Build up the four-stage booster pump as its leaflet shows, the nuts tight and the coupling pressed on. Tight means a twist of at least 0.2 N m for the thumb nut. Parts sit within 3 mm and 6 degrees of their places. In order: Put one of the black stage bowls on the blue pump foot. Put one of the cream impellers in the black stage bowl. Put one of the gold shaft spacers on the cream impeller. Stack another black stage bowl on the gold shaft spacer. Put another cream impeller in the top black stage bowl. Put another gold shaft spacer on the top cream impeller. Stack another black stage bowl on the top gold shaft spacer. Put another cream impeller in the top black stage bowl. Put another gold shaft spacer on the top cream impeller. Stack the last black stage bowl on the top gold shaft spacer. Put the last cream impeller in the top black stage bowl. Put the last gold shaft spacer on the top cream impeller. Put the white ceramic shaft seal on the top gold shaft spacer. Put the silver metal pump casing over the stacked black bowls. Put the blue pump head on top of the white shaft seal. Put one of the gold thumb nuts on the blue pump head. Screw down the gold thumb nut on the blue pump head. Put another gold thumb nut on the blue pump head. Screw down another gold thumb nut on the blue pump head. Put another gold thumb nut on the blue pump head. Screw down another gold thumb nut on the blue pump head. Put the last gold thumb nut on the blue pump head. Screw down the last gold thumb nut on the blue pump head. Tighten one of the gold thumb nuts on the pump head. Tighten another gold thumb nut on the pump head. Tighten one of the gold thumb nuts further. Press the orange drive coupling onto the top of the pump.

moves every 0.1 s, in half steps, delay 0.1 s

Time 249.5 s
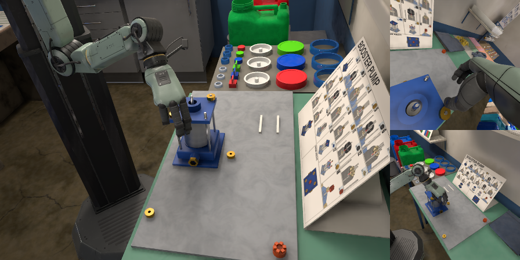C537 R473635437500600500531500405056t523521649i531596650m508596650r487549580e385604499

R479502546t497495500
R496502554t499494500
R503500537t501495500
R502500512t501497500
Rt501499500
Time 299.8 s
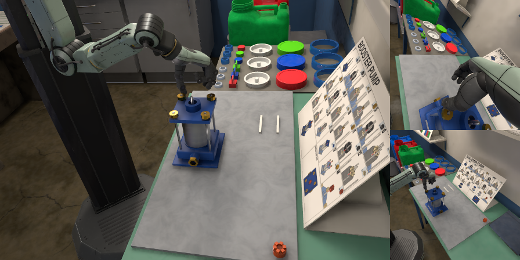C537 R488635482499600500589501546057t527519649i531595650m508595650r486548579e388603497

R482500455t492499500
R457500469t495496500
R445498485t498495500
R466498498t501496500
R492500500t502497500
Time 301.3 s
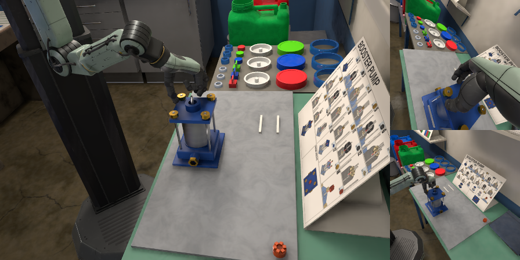C537 R480635474500600500589500546059t519517649i531595650m508595650r486548579e385604498

hold
hold
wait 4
R492500502t500504500i500496500m500497500
R484500503t500507500i500493500m500493500
R480500504t500510500i500490500m500490500
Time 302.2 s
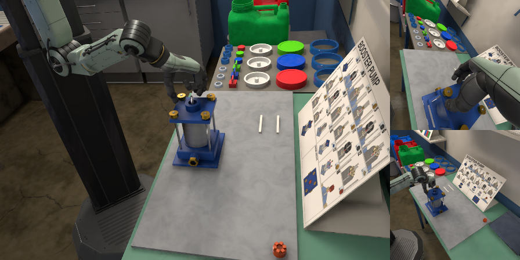C537 R479635474500600500589500547058t519517649i531595650m508595650r486548579e385604498

R482502503t500501500i499500500m500498500
R486502502t501509499i499496499m500496499r500501499
R490500501500496500500t500499500i500498500m500499500r500500501
R494500502500476500500t500503500i500496500m500496500r500500501
R500500500500454500500t499502501i500497501m500497501
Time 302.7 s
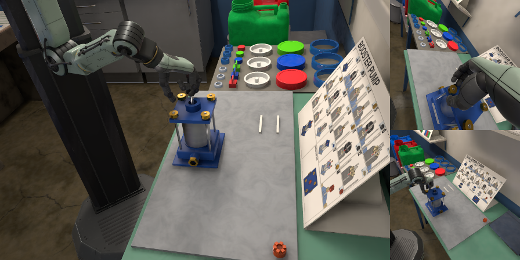C537 R475635475500600500588500548039t520527648i530586649m508586649r486548579e382604500

R503500497500446500500t501513498i499495499m499495499r500500498
R501500498501448502500t499500500i500499500m500499500r501500500
R502500499501468502500t500501500i500499500m500499500
R500498500t499496501i501501501m500501501r500500501
R498498501
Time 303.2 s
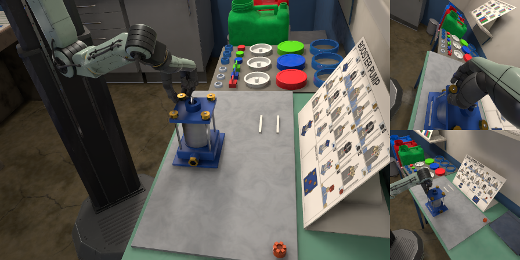C537 R475635474500600499561500579032t519531648i530583650m508582650r487548580e392603493

R498500501502500499500t500499500
hold
R502500499
hold
hold
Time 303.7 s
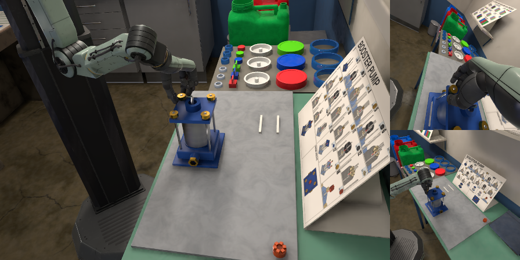C537 R475635474500600500561499579034t519530649i531583650m508583650r487548580e392603493

R500500500
hold
hold
R500502500498502501500t500503500i500495500m500496500
R500502500498504501500t500507500i500491500m500492500
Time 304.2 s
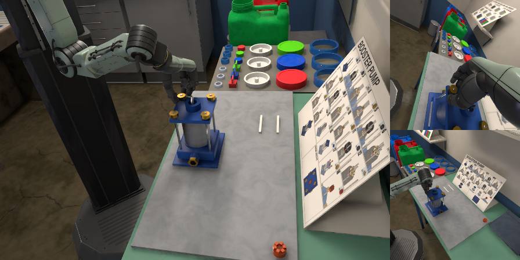C537 R475635474500600500561500579034t519530649i531583650m508583650r487548580e392603493

R500500500500504500500t500510500i500493499m500490499
R500498500500510500500t500506500i500493499m500494499
R500500500500536500500t500501500i500498500m500500499
R498500501500562500500t501510497i499493499m500494498r500500498
R497500503500574500500t503522492i498488496m500489496r500500496
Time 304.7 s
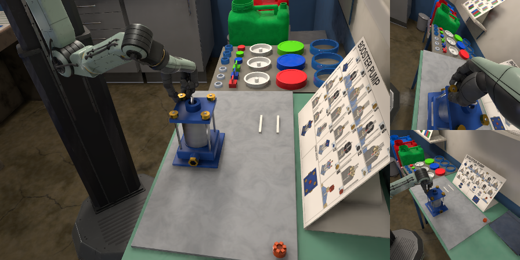C537 R475636474500600500572500570019t519536649i532575650m508575650r487548580e389603495

R499500502499576498500t504531488i497484494m499485494
R500500500499570498500t506529488m499485493r500500496
R500498500498566499500t508530488i496484494m499483493r500500497
R500498500498562499500r500500497
R500498500500560500500r500501497
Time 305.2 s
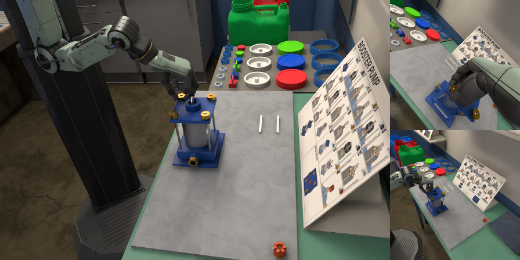C537 R475636475500600500600500502014t516539648i531572650m508574650r487548574e372603505

R499498498500556500500t509529489i497485495m499484493r500501497
R499498498499534498500t510527490r500501497
R499498498499512498500i497486495m499485493r500501497
Rt512525491i497488495
Rt512524492i497488496m500486494r500501498
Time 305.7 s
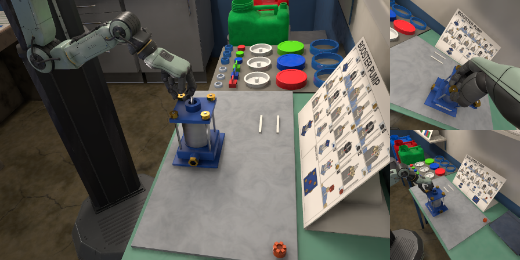C537 R475636475501600500596499471014t514539648i532572650m507574650r487550569e366602506

Rt510519495i497491497m500489496r500501499
R499498498501500502500t503507498i499496499m500496498
R499500498501498502500t499500500i500499500m499500500r500499501
R499500498500496500500i500500499m499501500
R499500498500496500500t500500499i500501500
R498500499501496502500i500501500m500501500
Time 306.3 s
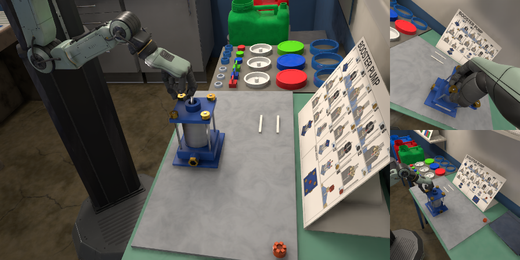C537 R475635475501600500596499473018t514537648i532573650m507575650r487550569e366602506

R499500498501494502500t500498500i500502500m500503500
R500500500500476500500t502494500i499507499m500506499r500500503
R500500500500454500500t504492501i499509499m501506500r500499506
R499500498500446500500t504496501i499506500m501503500r500499507
R499500498500442500500i499501500r500499507
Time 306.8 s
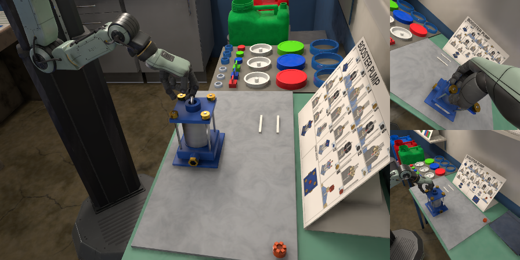C537 R475635475500600500600500492030t516532648i532580649m507581650r487549572e369603506

R500500500500436500500
R502500499502430499500t501500500i500499500r500500503
R501500498502424501500t501500500
R501500498501416502500
R501498498501424502500
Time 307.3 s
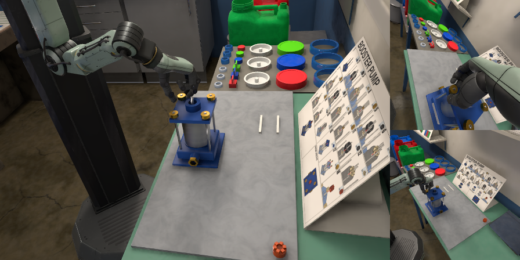C537 R475636475501600500584500554032t519530649i531582650m508582650r487548579e383604499

R502498499501460502500
hold
hold
hold
Rt500503500i500498500m500497500
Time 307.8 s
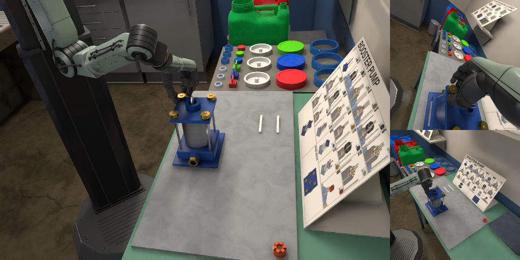C537 R475635475500600500561500579032t519530649i531582650m508582650r487548579e392603493

R501502498500504500500t500507500i500495500m500494500
Rt500509500i500492500m500491500
R498500501500510500500t500505500m500495500
R497498503500536500500t500501500i500499500m500495500
R499500502500562500500t502511497i499496499m500496498r500500499
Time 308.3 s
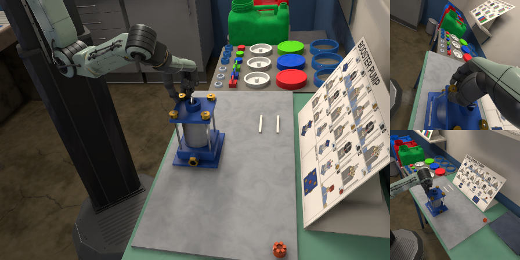C537 R475636474500600500564500576019t519537649i531576650m508574650r487548579e391603494

R498500501500574500500t503523492i498491497m499490495r500500496
R498500501500576500500t505532487i497486495m499486493
R499498502499572498500i497486495r500500496
R501498502499568498500t510530488i497485495m499483492r500500497
R501498502499564498500r500500497
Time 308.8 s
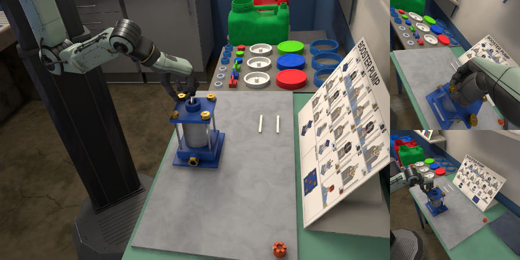C537 R475636474499600500598501521014t513541647i531574649m508574650r487548575e375604504

R501496504498560499500t515529489m500485493r500501497
R501496502498556499500
R501496502499536498500t518528490m500486494r500501497
R501496502500514500500t519527490i497487495r500501497
Rt520526491i497488496m499487494
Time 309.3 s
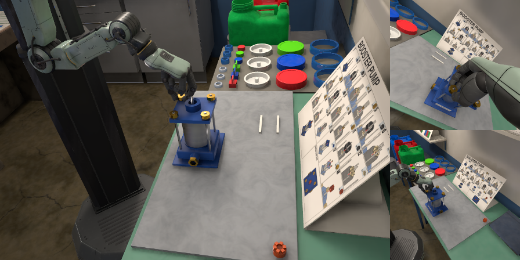C537 R475636475500600501596500472013t509541647i531573649m508573649r487550571e366602506

Rt520524492i497489496r500501498
Rt515520494i498491497m500490496r500501499
Rt506508499i499496499m500496499
Rt499500500i499500500m501500500r500499501
R501498502i500501500m500501500
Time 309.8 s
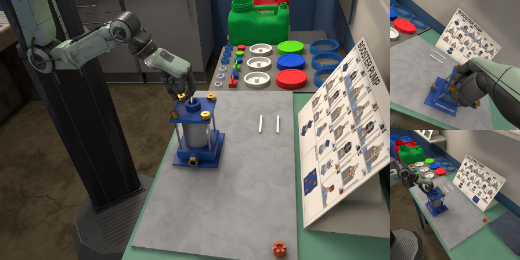C537 R475636475500600500596500471014t510540647i532573649m508573650r487551568e366602506

Rt501500500i500501500
Rt501500499i500501499m500501499
Rt502498499i500503499m500502499
Rt504493500i499507500m500506499r500499503
Rt508490501i499510501m500509500r500499506
Rt508493502i499506501m500506501r500499507
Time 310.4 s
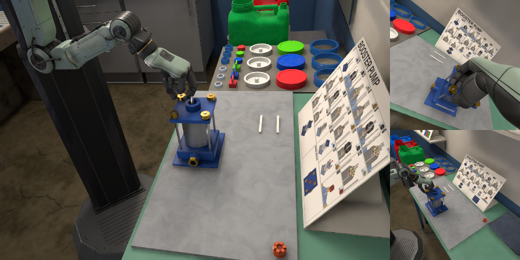C537 R475635475500600500596500470023t510536647i532578649m508578649r487550569e366602506

R499498498i500501500r500500507
R499484498t503500501i500498500m500499500r500500505
R501466498
R509454487500488500500
R517452474500476500500
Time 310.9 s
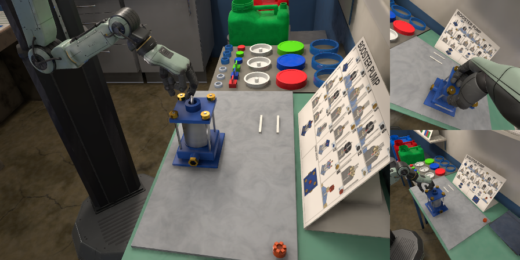C537 R475632475500600500596500470034t519529649i531583650m508583650r487549579e368603505

R528464460500470500500
R534480448500466500500
R536492441501464502500
R536498441500464500500
R535500443500464500500
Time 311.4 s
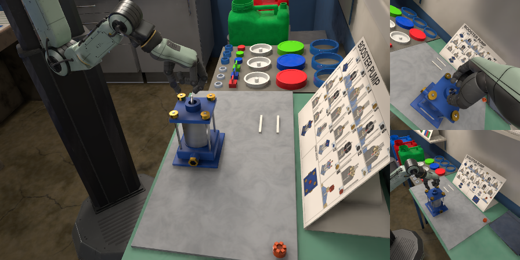C537 R481624465500600500600500496034t519529649i531582650m508583650r487549579e386604498

R530502449500466500500
R528502456500466500500
R526502461500466500500
R520506469499466498500
R514510477499466498500
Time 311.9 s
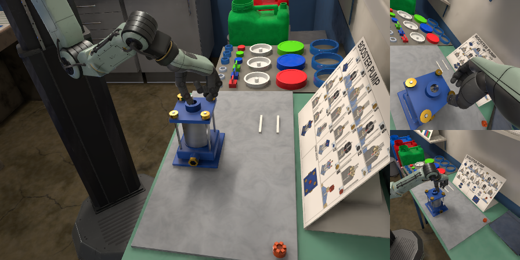C537 R490624450500600500595500531034t519529649i531582650m508583650r487549579e402600484

R507514488500472500500
R503514495500482500500
R501508498500492500500
R500502500
hold
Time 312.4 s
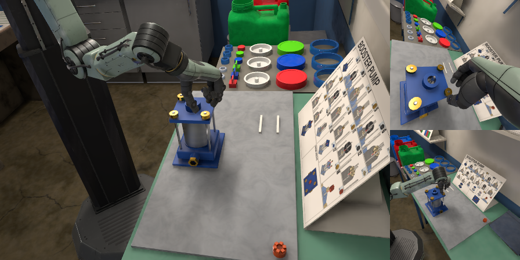C537 R493627446500600500584500554034t519529649i531582650m508583650r487549579e408597478

R500500500500500500500
R500500500
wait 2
R498512501
R498526501
R500530500
R500526500498500501500
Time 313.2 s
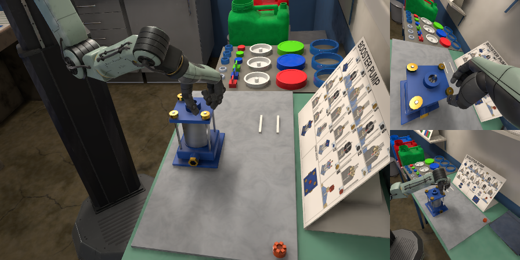C537 R493630446500600501584500554034t519529649i531582650m508583650r487549579e407598478

R501520502
R500514500
R500508500
hold
hold
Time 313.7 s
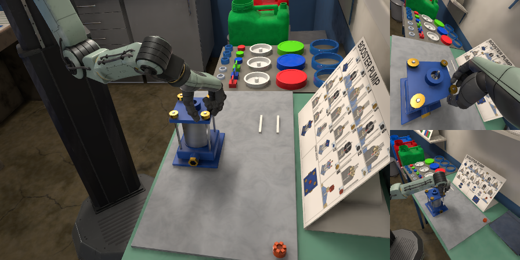C537 R493635446500600500584500554034t519529649i531582650m508583650r487549579e406598479

hold
R500500500500502500500t500504500i500497500m500497500
R500500500500504500500t500508500i500494500m500493500
R500500500500504500500t500510500i500491500m500491500
R500498500500510500500t500505500i500495500m500495500
R500500500500536500500i500495500m501500500
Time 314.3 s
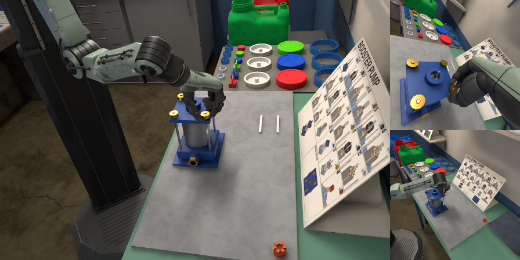C537 R493636446500600500585500552021t519536649i531577650m508576650r487549579e406598480

R498500501500562500500t501507498i499497499m500497499
R499498502499572498500t502518494i498492497m499492497r500500497
R499500502499570498500t505529489i497487495m499486494
R501500502498568501500t507532487i498485495m499484493r500500496
R500498500498566501500t509532488m499483493r500500497
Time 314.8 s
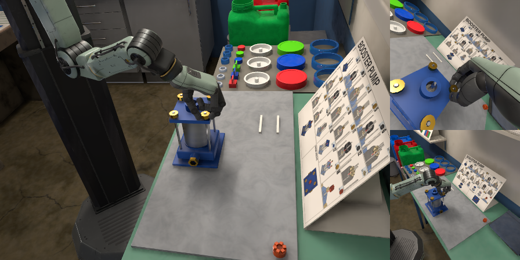C537 R493636446500600501600500501017t515539648i531574649m508576650r487549577e396602489

R500498500498564499500t510531488m499483492r500500497
R502498501498562499500t512531488r500500497
R502498499500560500500t513529489m499484493r500501497
R502498499500560500500
R502498499498562501500t511527490i496488496m500486494r500501497
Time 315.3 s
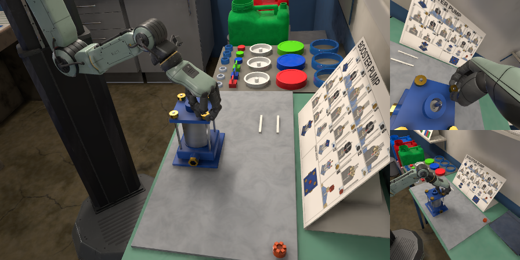C537 R493636447500600500583500444014t515540648i532572649m508574650r487549572e391603496

R502498499500564500500t509526490r500501497
R502498499500566500500i497489496
R500500500501570502500t509525491m499487494r500501498
R502500499501574502500
R502500499501578502500r500501499
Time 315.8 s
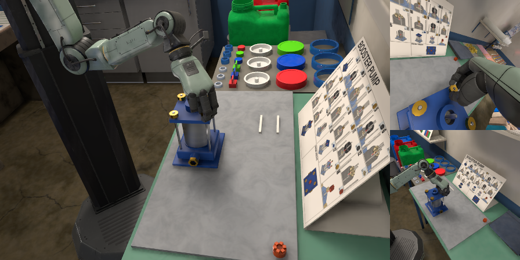C537 R493636447501600500534500406014t517540648i532573650m508574650r487551568e399602496

R499498498501580502500t510525491
R499498498501558502500
R499498498501524502500
R498498499501506502500
hold
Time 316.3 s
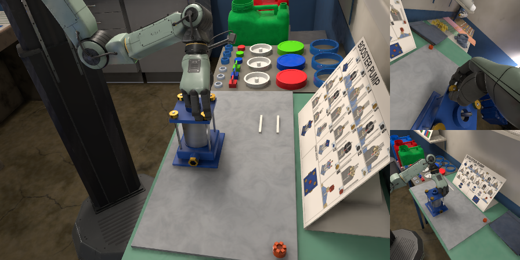C537 R494636447501600500479500402014t518540648i532572649m507574649r487552567e413598494

hold
hold
R498498499501498502500t506519494i497491497m500491496
R498500499501496502500t502505499i499497499m500497499
R498500499502496499500t500499500i500501500m500501500
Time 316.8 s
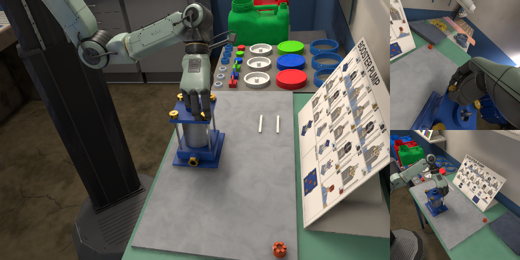C537 R494636447500600500479500402014t519540648i532573649m507574649r487552567e414598494

R498500499502496499500
R498500501500496500500i500501500m500501500
R500500500500490500500t500500499i500501500m500501500
R500500500500462500500t500498500i500503500m500504500
R498500501500432500500t500493500i500507500m500508500r500498504
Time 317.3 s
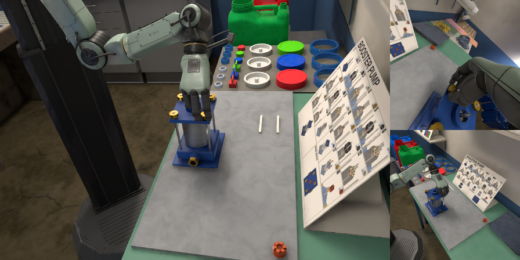C537 R494635447500600500485500401019t519537648i532575650m507576650r487552567e412599494

R496500499500422500500t501492500i499506500m501508500r500497507
R496500499499424498500t501495500m501504500r500497508
R498500501501428498500t500499500m501499500r500499507
R500500500502432499500r500500505
R500500500499436498500
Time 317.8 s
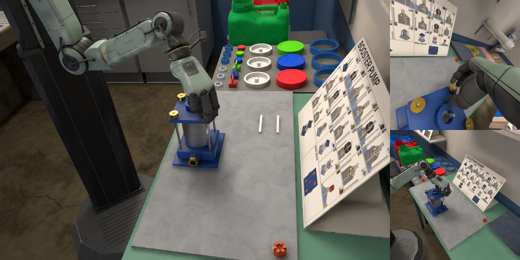C537 R493635447499600500551500414034t520530648i531582650m508583650r487548576e396603496

R500500500499438498500r500500502
R498500499501438498500
R499500498501438498500
R499500498502440499500
R502500499500438500500
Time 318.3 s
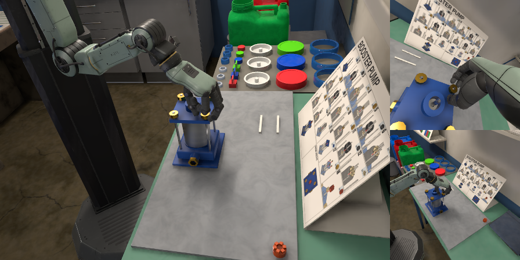C537 R493635447500600500591500459032t519530648i531582650m508582650r487548580e392603495

R502500499500436500500
R499500498502436499500
R499500498502432499500
R499500498502426501500
R499498498502426501500
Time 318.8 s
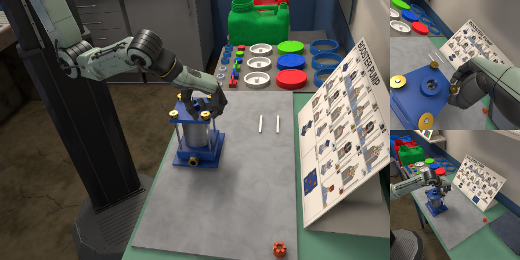C537 R493636446500600499598500521032t519530648i531582650m508582650r487548580e399601487

R501498498502452499500
hold
R499500502501498502500
hold
Rt500501500i500499500m500499500
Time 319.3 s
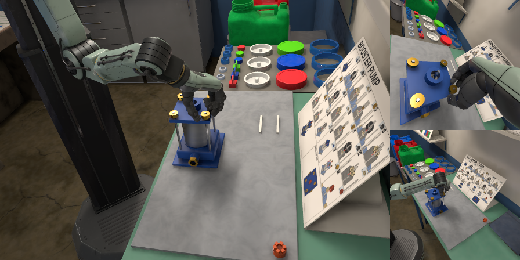C537 R493635446500600500584500554032t519530648i531582650m508582650r487548580e406598479

R501500498500502500500t500504500i500496500m500495500
R501500498500504500500t500508500i500492500m500492500
R498500501500504500500t500510500i500490500m500495500
R499500502500508500500t500504500i500495500m500495500
R499500502500534500500t501502499i499498499m500498499
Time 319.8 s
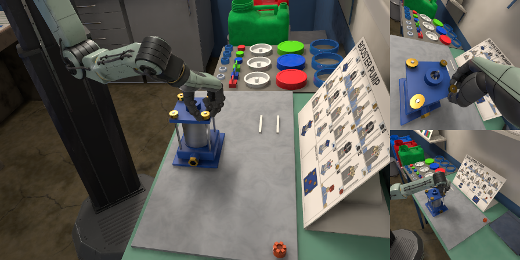C537 R493635446500600500585500552019t519537649i531575650m508575650r487548580e406598480

R498502501501562502500t502514495i498493497m500492496r500500498
R498500501500572500500t504526490i497488495m499487494r500500496
R500498500499570498500t505531488i497485495m499484493
R500498500498568499500t508530489r500500496
R499498498498566501500t511530489m499483493r500500497
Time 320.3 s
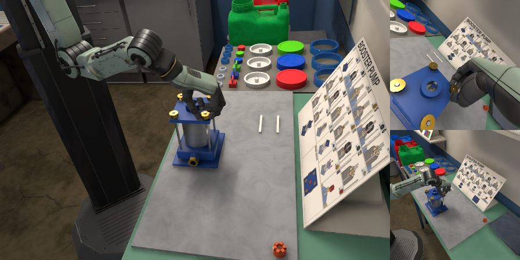C537 R493636447500600501600500509016t515539647i531573649m508576650r487548577e396602489

R499500498498564501500i498489496m499482492r500500497
R499500498498562501500t513529489i498488496r500501497
R499500498500562500500
R499500496500562500500m499482492r500501497
R499500496498564501500t516528489i497491496r500501497
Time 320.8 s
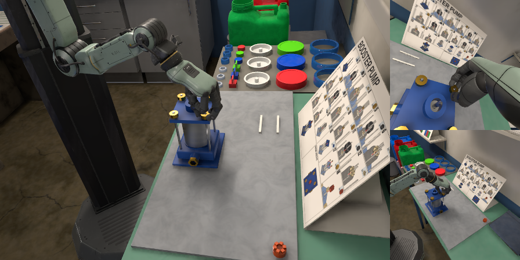C537 R493636447500600501583500445013t512540647i532570649m508576650r487549571e391603496

R496500495499566502500t518527490i497492497
R497500497501568502500t519526491i497493497r500501498
R497500497501572502500
R497500497501574502500t520525491r500501499
R497500497501580504500
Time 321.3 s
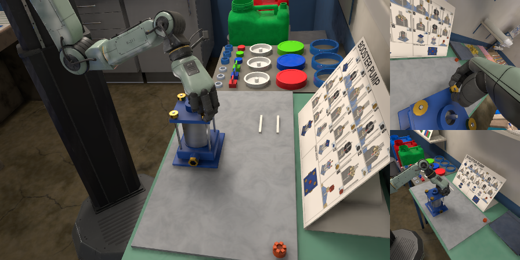C537 R494635447501600500542500409013t511540647i532569649m509577650r487551568e398602496

R495500497501584504500t522525491
R491500499501564504500t514525490
R488500502501530504500t501520492i498493498m498478490
Rt491510496i499494498m498485493
Rt490507498i499490497m498486494
